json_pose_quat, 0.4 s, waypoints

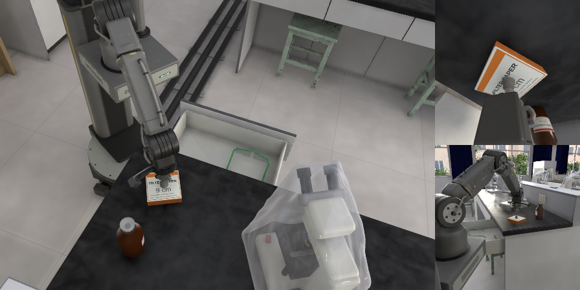R 602 -183 200, 0 0 -100, 97 24 0, 40. Camera 1067 -474 1094, -43 46 -78, 64 76 9
{"arm": {"position": [0.602, -0.183, 0.200], "rotation": [0.001, 0.618, 0.786, 0.001], "gripper": 0.040}}

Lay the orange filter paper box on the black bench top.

{"arm": {"position": [0.596, -0.166, 0.229], "rotation": [0.005, 0.620, 0.785, 0.002]}}
